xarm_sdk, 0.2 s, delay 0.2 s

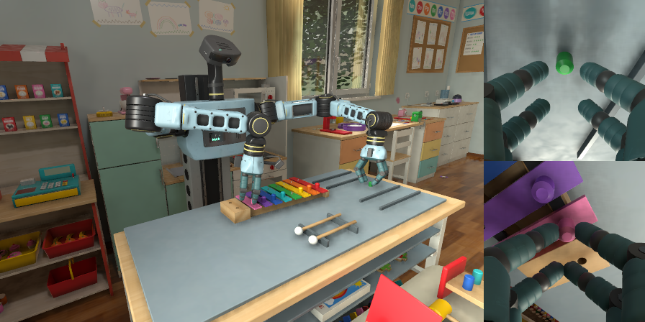R 434 -93 71, -6 -13 -99, 87 -50 1, 10, tips 18 -11 131, 19 15 131, -19 6 128, -19 -8 128. L 502 398 38, 3 -13 -99, 96 26 0, 24, tips 18 20 131, 19 -20 131, -19 -21 131, -19 20 130. Base. Camera 1058 -470 390, -83 48 -27, 51 86 -4
right.set_servo_cartesian([434.5, -93.4, 70.5, 179.3, 8.4, 60.1])
right.set_gripper_position(77)
right.move_thumb(18.1, -11.0, 130.8)
right.move_index(18.6, 15.4, 130.9)
right.move_middle(-18.6, 6.1, 128.3)
right.move_ring(-18.6, -7.7, 128.1)
left.set_servo_cartesian([501.6, 398.2, 37.6, -179.9, 7.9, 105.4])
left.set_gripper_position(183)
left.move_thumb(18.0, 19.9, 130.6)
left.move_index(18.6, -20.3, 130.6)
left.move_middle(-18.6, -20.6, 130.8)
left.move_ring(-18.6, 20.5, 130.5)
base.move(0.0, 0.0, 0.0)

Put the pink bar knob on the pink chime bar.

right.set_servo_cartesian([434.2, -93.2, 68.4, 179.3, 8.4, 60.1])
right.set_gripper_position(0)
right.move_thumb(18.1, -4.9, 128.6)
right.move_index(18.6, 4.5, 126.9)
right.move_middle(-18.6, 3.9, 127.4)
right.move_ring(-18.6, -6.0, 127.0)
left.set_servo_cartesian([502.0, 398.3, 29.6, -180.0, 7.9, 105.4])
left.set_gripper_position(184)
left.move_thumb(18.0, 20.0, 130.5)
left.move_index(18.6, -20.4, 130.6)
left.move_middle(-18.6, -19.9, 130.6)
left.move_ring(-18.6, 20.0, 130.5)
